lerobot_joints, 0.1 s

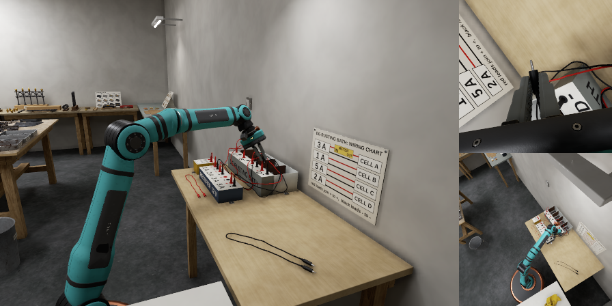R joints -13 16 76 -29 74 -31, 876 81 230, 34 -40 -85, -66 54 -52, 11. Camera 77 -890 619, 51 81 -28, 85 -53 1
{"j1.pos": -13.0, "j2.pos": 15.9, "j3.pos": 76.1, "j4.pos": -29.1, "j5.pos": 74.3, "j6.pos": -31.2, "grip.pos": 10}

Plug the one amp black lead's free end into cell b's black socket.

{"j1.pos": -18.7, "j2.pos": 17.0, "j3.pos": 72.4, "j4.pos": -36.4, "j5.pos": 73.8, "j6.pos": -6.7, "grip.pos": 0}
